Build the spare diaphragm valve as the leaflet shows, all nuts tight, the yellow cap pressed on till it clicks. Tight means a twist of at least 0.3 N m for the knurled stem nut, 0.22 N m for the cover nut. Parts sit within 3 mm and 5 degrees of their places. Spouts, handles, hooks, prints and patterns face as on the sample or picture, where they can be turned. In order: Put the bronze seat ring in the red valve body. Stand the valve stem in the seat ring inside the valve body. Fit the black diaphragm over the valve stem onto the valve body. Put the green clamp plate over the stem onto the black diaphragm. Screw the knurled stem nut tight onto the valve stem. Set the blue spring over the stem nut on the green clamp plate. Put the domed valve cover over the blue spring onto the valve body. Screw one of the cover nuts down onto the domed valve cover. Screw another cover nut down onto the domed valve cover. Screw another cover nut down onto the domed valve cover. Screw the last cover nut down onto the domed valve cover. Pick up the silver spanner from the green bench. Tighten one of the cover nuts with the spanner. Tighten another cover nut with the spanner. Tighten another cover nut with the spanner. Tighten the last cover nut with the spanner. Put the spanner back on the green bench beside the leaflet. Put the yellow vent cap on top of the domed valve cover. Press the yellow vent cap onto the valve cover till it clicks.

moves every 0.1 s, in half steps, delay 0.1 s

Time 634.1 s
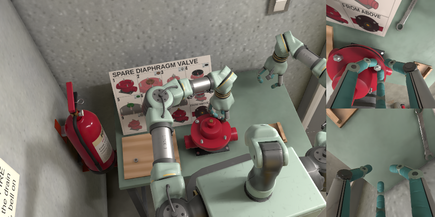C555 R588800485489599501455494589047t500469647i527516646m473516647e630742422 L530796441500600500561500579021t500518646i515491647m484491647e472718404

hold
hold
L487496498
L476496498
L459496492i500499500
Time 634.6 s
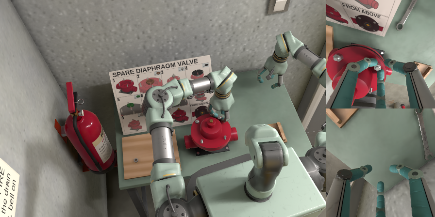C555 R588800485489599502455493589047t500469647i527516646m473516647e630742422 L529796441500600500561500579020t500518646i515492646m484491646e472718404

L452498485i501499500
L475498477m506498499
L509498469m507499499
L535498461m507497499
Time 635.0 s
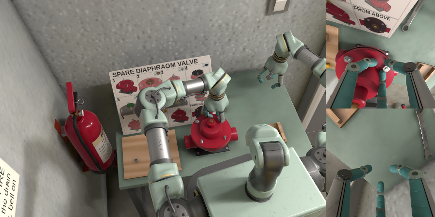C555 R588800485489599502455493589047t500469647i527516646m473516647e630742422 L524795439500600500561500580023t500518646i516491646m478495647e466718403

L542498457m505495499
L536498480t500496499m503494500
L521498513t500494498m499498500
L512498541t500496499m498500501
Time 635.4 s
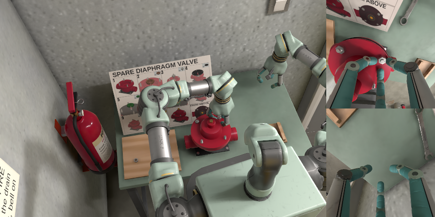C555 R588800485489599501455494589047t500469647i527516646m473516647e630742422 L529795435499600501561500580023t500521647i520494647m487491646e469717403

L506498550t500499500i496499500m497501501
L489498532
L470498504t500501500i496506498
L450498482i497504498
